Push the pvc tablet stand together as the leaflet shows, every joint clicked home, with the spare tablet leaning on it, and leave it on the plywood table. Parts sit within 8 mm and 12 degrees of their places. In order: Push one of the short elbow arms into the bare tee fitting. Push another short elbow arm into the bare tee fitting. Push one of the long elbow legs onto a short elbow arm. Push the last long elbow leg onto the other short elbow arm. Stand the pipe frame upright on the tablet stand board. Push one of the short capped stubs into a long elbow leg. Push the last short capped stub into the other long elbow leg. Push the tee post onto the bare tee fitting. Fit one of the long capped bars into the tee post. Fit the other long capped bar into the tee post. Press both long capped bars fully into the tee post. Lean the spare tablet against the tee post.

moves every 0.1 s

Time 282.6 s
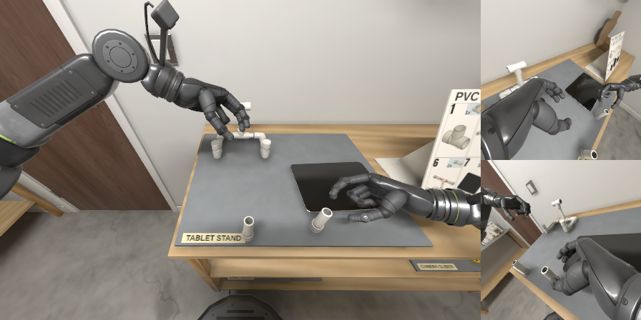C545 R558582293413544478476500597043t515518624i523576625m507576625r490540566l479539560e637566208 L499555320560565452448486416044t515483624i524424625m506423625r490460566l479461559e395548286 E500535

R501504496 L496544461494508484500
L496544461494508484500
L496543462493509484500
L496542463494508484500e484543473
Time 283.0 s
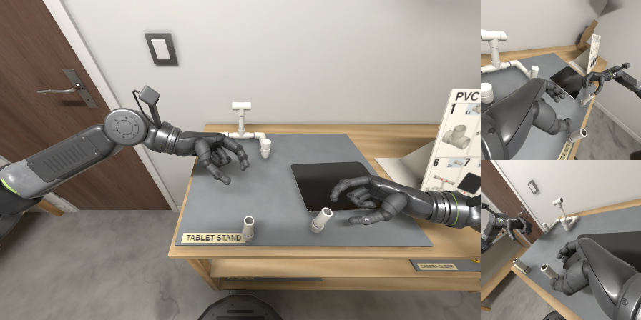C545 R559583292413544477474500597043t515518624i524576625m507576625r490540566l479539560e637567208 L498572305566547441436492423044t515483624i524424625m506423625r490460566l479461559e386567277 E500535

R499499500 L497541464494508485500e488540473
L497535469495507487500e492534476
L498525477496505490500
L498515487498503494500
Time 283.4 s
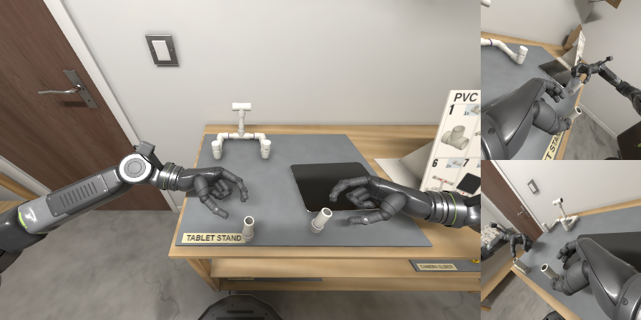C545 R559583293413544477475500597043t515518624i523576625m507576625r490540566l479539560e637567208 L497584294567532433430499429044t515483624i524424625m506423625r490460566l479461559e382581268 E500535

L499506494
hold
hold
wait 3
R499500500 L500500501
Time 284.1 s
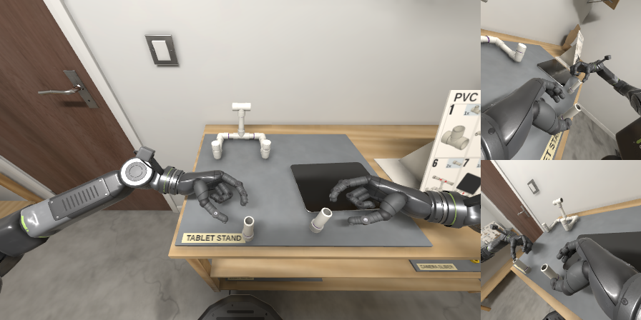C545 R559583293413544477474500597043t515518624i524576625m507576625r490540566l479539560e637567208 L497585293567531432429500430044t515483624i524424625m506423625r490460566l479461559e382583267 E500535

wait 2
L499499500
R499499499
hold
Le498492502
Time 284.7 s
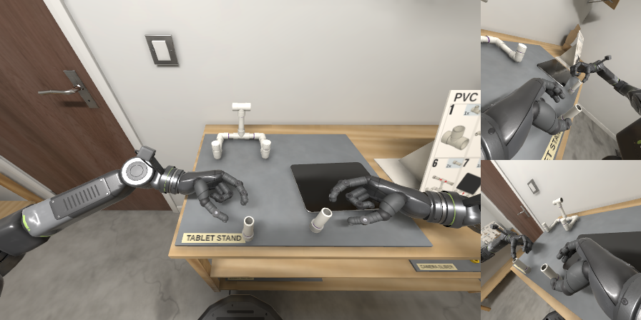C545 R559584293413544477474500597043t515518624i524576625m507576625r490540566l479539560e637567208 L497585293567531432429499430044t515483624i524424625m506423625r490460566l479461559e382583267 E500535

Le495482504
Le495476505
Le496475505
Le497475505
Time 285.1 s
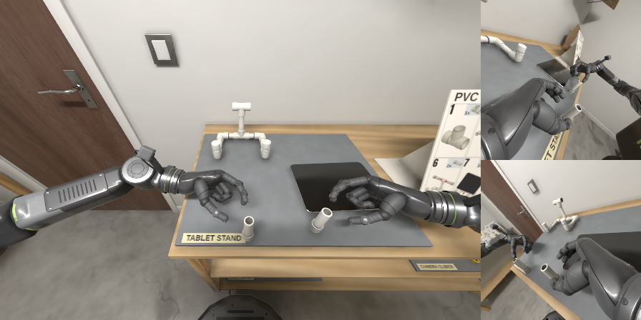C545 R558583292413544477474500597043t515518624i524576625m507576625r490540566l479539560e637567208 L497585293567531432429500430044t515483624i524424625m506423625r490460566l479461559e381575269 E500535

Le497476504
Le498477504
Le499477504
hold
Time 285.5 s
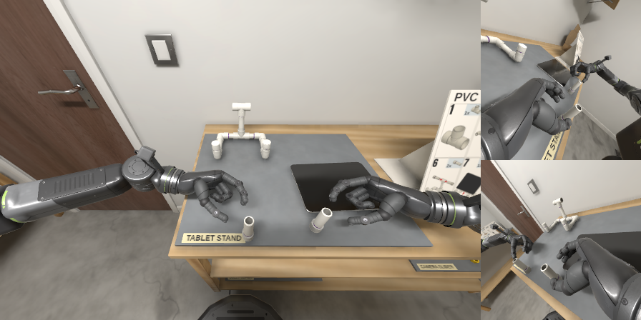C545 R559584293413544477474500597043t515518624i524576625m507576625r490540566l479539560e637567208 L497585293567531432429500430044t515483624i524424625m506423625r490460566l479461559e380565271 E500535

hold
Le500496501
hold
hold
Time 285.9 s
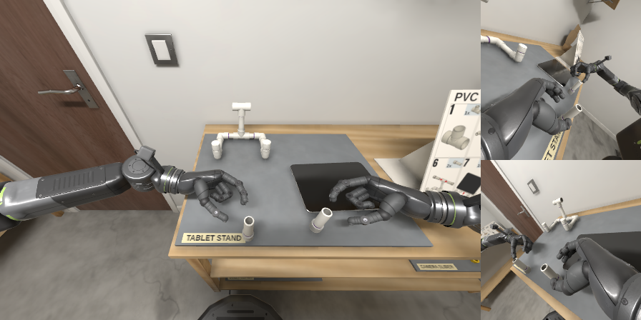C545 R559584293413544477474500597043t515518624i524576625m507576625r490540566l479539560e637567208 L497585293567531432429500429044t515483624i524424625m506423625r490460566l479461559e380563271 E500535

hold
R495502498 L503502496
R490506496 L506505492
R485510494 L510508488e502513501
R483511495 L511509487e503515501
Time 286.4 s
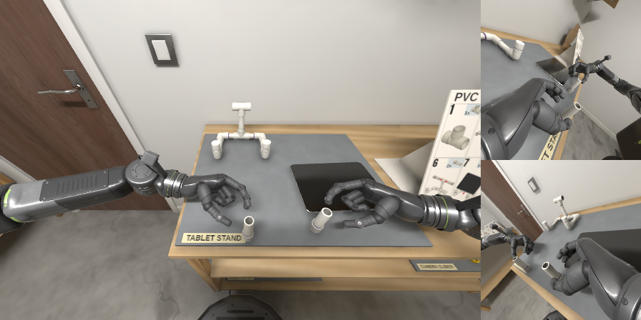C545 R555586291413544477474500597043t515518624i524576625m507576625r490540566l479539560e637567209 L499587291567531432429500430044t515483624i524424625m506423625r490460566l479461559e381565272 E500535

R483511495 L511509487e504515502
R486510496 L510508489e504512502
R489508496 L508507491e503511501
R492505498 L505504493e502509500
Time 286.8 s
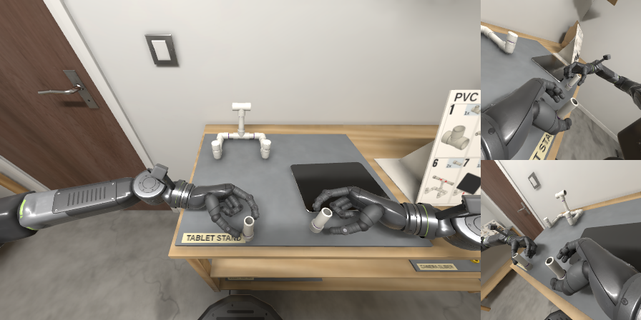C545 R550590290413544477474500597043t515518624i523576625m507576625r490540566l479539560e637565210 L504591287567531432429499430044t515483624i524424625m506423625r490460566l479461559e382571272 E500535

L502502496e501504500
R498500499
R499499499
Rt500503500i500497500m500498500 Lt500497500i500503500m500503500
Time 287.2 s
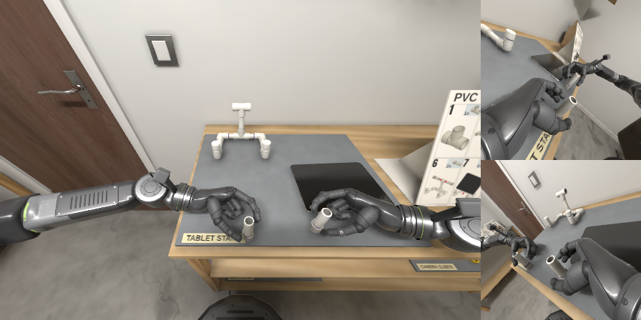C545 R549591290413544477474500597043t515518624i524576625m507576625r490540566l479539560e637565211 L504591286567531432429500430044t515483624i524424625m506423625r490460566l479461559e383572272 E500535

Rt500508500i500492500m500492500 Lt500492500i500508500m500508500
Rt500512500i500488500m500489500 Lt500488500i500512500m500512500
Rt500510500i500488500m500489500 Lt500489500i500512500m500512500
Rt500509500i500495500m500495500 Lt500498500i499501500m500501500
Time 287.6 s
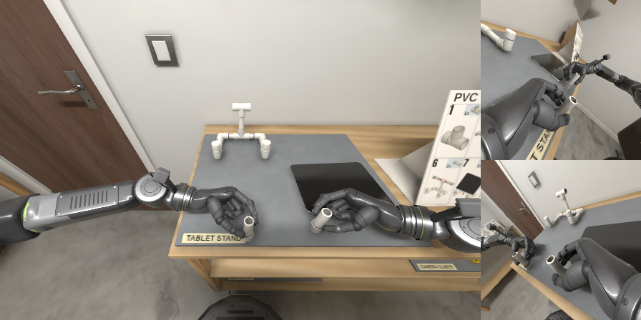C545 R549591290413544477474500597024t515527624i524566625m507567625r490540566l479539560e637565211 L504591286567531432429499430025t515473625i524433625m506433625r490460566l479461559e383572272 E500535

Rt500502500i500496500m500495500 Lt501488496i499506498m500506497r500500498l500500499
Rt500503499i500497499m500498499 Lt502475491i498512496m500512495r500500497l501500497
Rt502515495i499490497m499492497r500500497l500500498 Lt503468486i498517494m499516493
Rt503527489i498486495m499488494 Lt503471488r500500497l501499497
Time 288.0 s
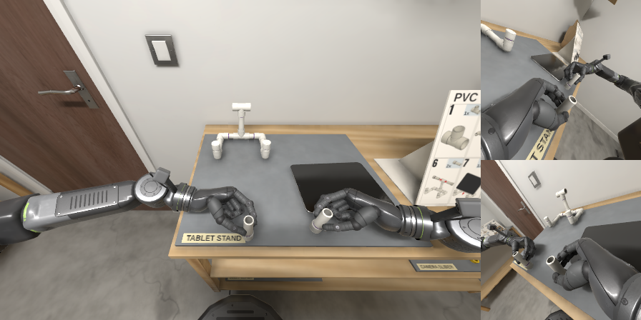C545 R549591290413544477474500597016t515531624i524561625m506562625r490540566l479539559e637565211 L504591286567531432429499430015t515467623i524437625m506437624r490460563l479461557e383572272 E500535

Rt503527489m499488494r500500497l501500497 Lr500500497
Ri497486495m499487495r500500497 Lr500500497l500500498
R499497500r500500497l501500497 L500497500m500514494r500500497l500500498
R499494500t502524491r500500497 L500494500t503473488i497515495l500499498
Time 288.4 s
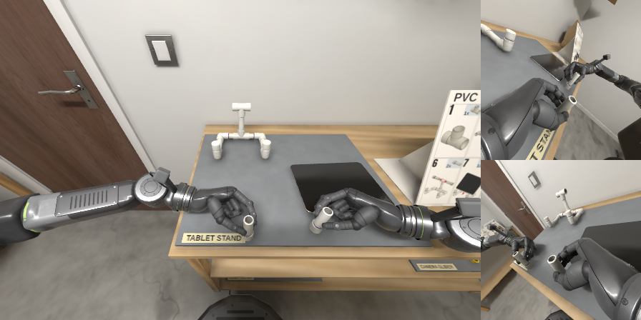C545 R549591290413544477475500597014t515533623i523561625m506562625r490540562l479539556e637565211 L504591286567531432429499430014t515467623i524438625m506438624r490460560l479461554e383571273 E500535

R499488499t502522491i498486495r500500497l500500498 L500488499t503474489i497514495m500513495r500499497l500499498
R500483499t502521492i499487496m500489495r500501497l500500498 L499483499l500499498
R500481499t502519493i499489496m500490495l500500498 L499481499t503475490i499514495m499512495
R499481499t501518494m500491496r500501498l500501498 L499481499t503476491r499499499l500499499
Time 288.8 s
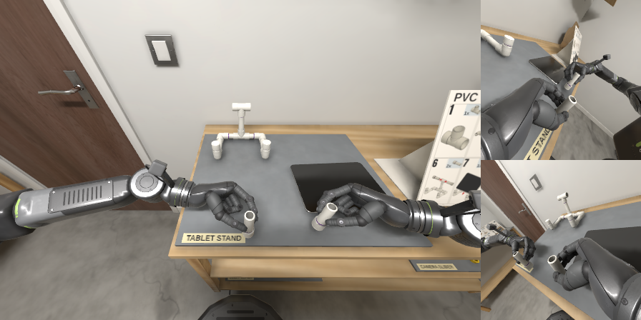C545 R549586290413544477475500597014t515532623i524560625m506561625r491540558l479539553e637565210 L504586286567531432429500430014t515467623i523437625m506437625r491459557l478459552e382568273 E500535

R499485499t501517495i498491497 L499485499t503477491i499513496
R499489500t501516495m500492497r499501499 L499490500r499499499
Rl500501499 L500495500t503478491i498512496m500511495r500499499
Rm500493497r499501499 Lt502478492
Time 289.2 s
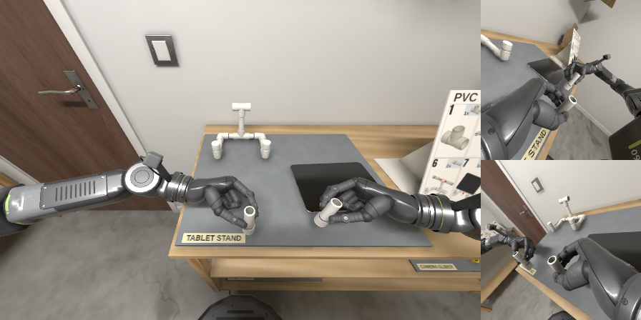C545 R549581290413544477475500597014t515531624i524560625m506561625r490541557l479540552e637565211 L504582286567531432429499430015t515467623i524437625m506438625r490458556l478458551e382566273 E500535

Lt502479492
hold
hold
R499498503501501499500t502517494m500491496r500501499l500501500 L497498504501499502500r500499500
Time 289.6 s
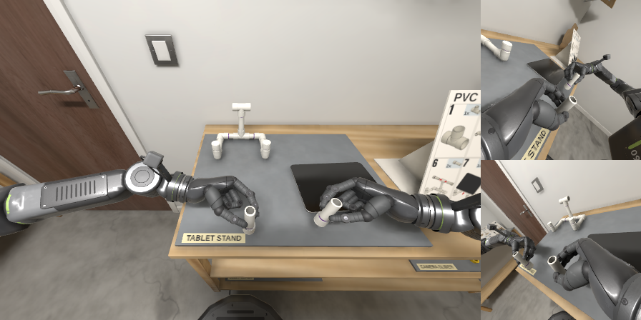C545 R549581290413544477474500597014t515532624i524560625m506562625r490542556l478541551e637565211 L505581286567531432429499430015t515467623i524437625m506437625r490458556l478458551e382566273 E500535

R499497508502502496500 L496497510502498504500
R498495516505504492500 L493495519504496509500
R498494522507507488500 L491493527505495513500e501465505
R497493527508509486500t502519494i498490497m499491496 L489491533506494516500e503459505
